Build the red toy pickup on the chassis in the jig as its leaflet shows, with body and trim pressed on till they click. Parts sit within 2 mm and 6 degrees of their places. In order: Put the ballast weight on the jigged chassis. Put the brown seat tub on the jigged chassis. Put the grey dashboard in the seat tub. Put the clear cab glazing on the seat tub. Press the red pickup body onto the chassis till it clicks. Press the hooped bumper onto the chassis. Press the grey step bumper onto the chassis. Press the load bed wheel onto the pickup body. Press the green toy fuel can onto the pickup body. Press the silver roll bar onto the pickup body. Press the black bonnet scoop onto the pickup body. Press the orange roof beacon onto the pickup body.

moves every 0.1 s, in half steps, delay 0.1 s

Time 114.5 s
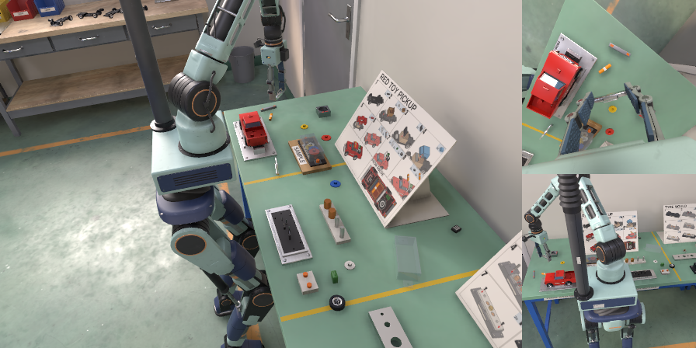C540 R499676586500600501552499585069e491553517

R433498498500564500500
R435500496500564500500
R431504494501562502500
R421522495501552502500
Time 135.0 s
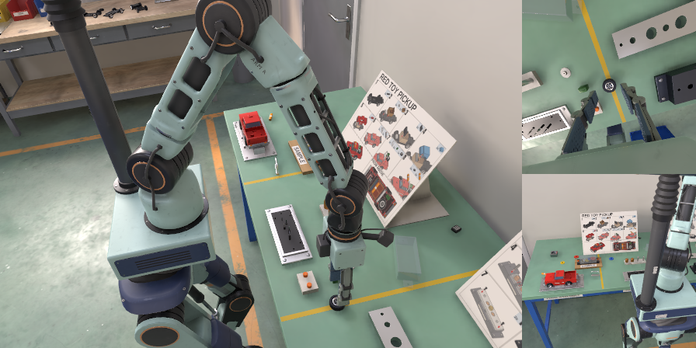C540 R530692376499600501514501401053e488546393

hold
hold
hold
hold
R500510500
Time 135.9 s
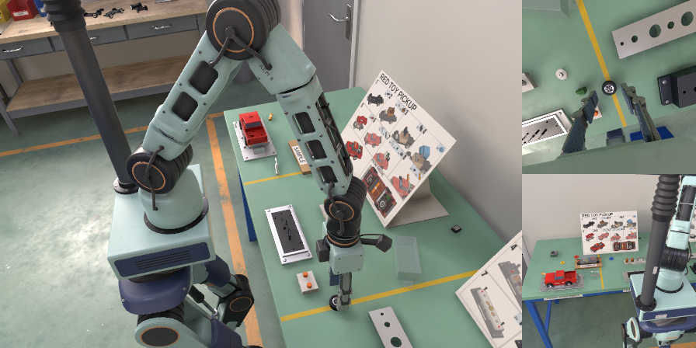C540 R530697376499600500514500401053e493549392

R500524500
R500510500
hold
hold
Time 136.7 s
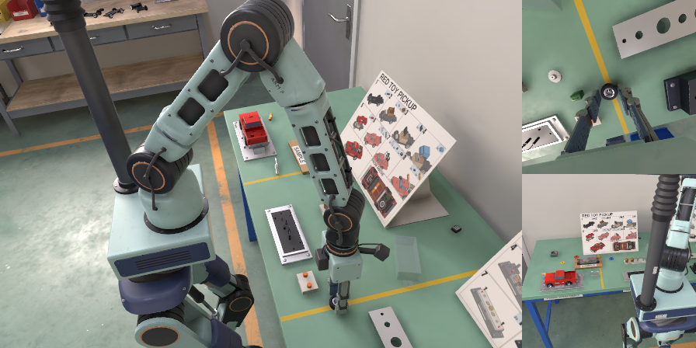C540 R530703376499600500514500401036e496553390

hold
hold
hold
hold
R500488500
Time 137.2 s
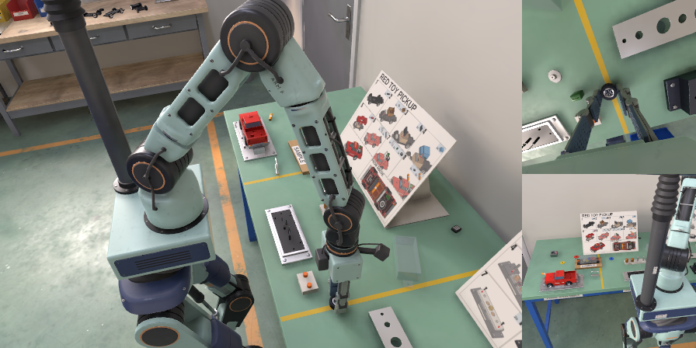C540 R530703376499600500514500401035e496553390

R500472500
R498448504
R496430514
R485424545500498500500
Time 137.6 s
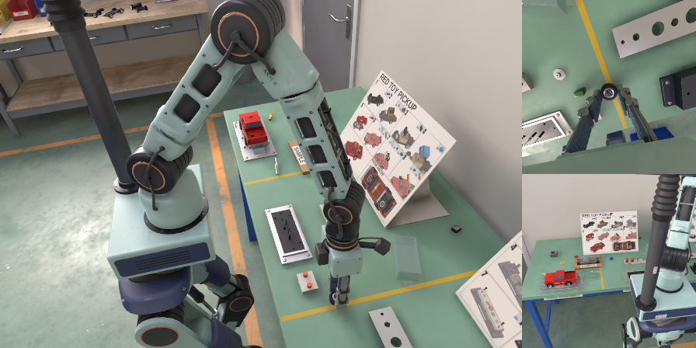C540 R530697377500600500514500401035e492549392

R475430580500494500500
R468450606501486502500
R464472617501478502500
R464486620501472502500
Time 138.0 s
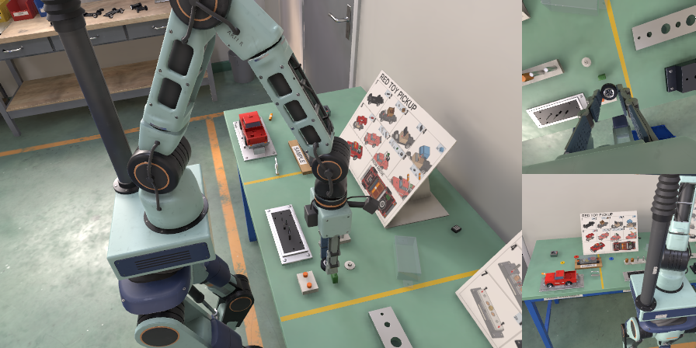C540 R525682392500600499519499402035e477538402

R465492619501466502500
R464496620501460502500
R464496620501456502500
R462494621501454502500
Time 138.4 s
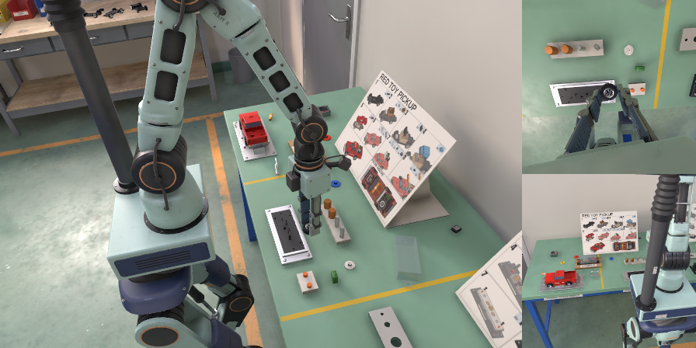C540 R515679422500600498547499412035e468535413

R462494621504454502500
R464496620504454502500
R465496622501454502500
R465496622501454502500
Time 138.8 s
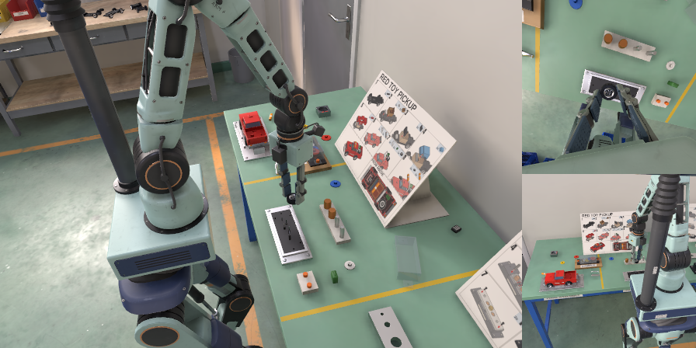C540 R507678445500600499572499430035e466535419

R463496623501454502500
R464496620501456502500
R465496622503456500500
R465496622503454500500
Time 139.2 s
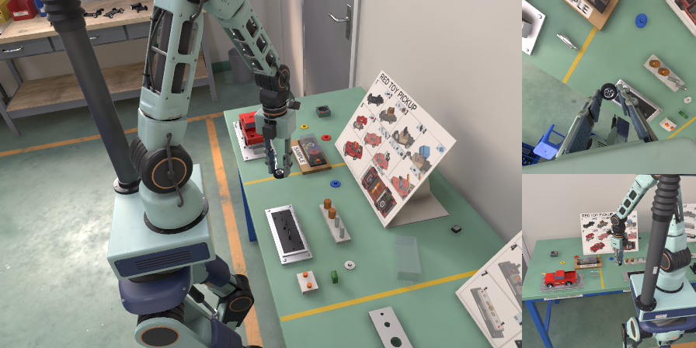C540 R498677471500600498591499459035e468537429

R464494620501454502500
R464496620501456502500
R465496622503458500500
R465496622502464499500
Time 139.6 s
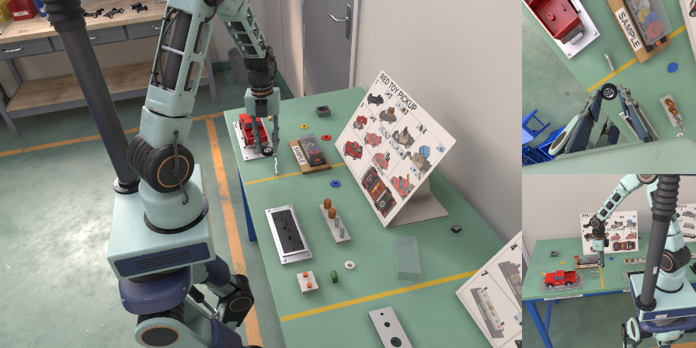C540 R488676501500600498600500497035e472545444

R464496620502470499500
R462498621502476499500
R464504614502484499500
R471522594503492500500
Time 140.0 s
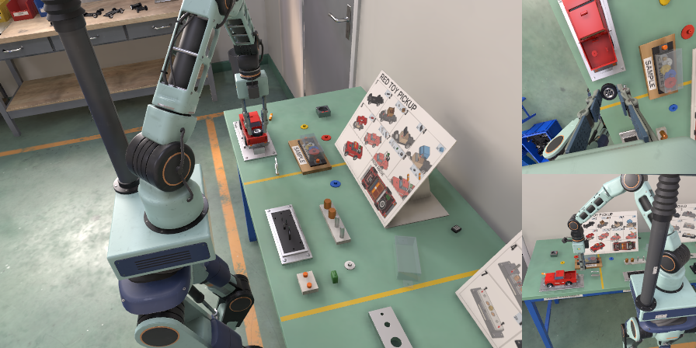C540 R481675524500600498599500517035e473552456

R479538566503496500500
R491538533
R498530510
R502514499
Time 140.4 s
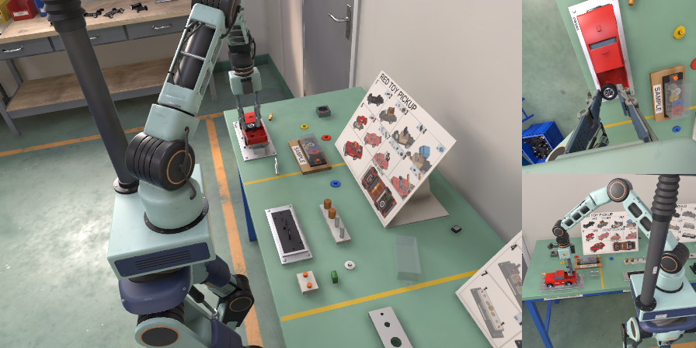C540 R475681539500600498598500521035e472562468

R502504499
hold
hold
hold
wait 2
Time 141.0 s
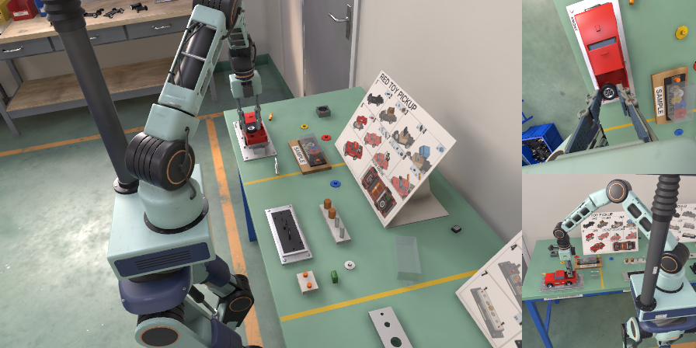C540 R475683539500600499598500521035e473563468

R500500503
R499502506
R498506507
R498506507
R499506506
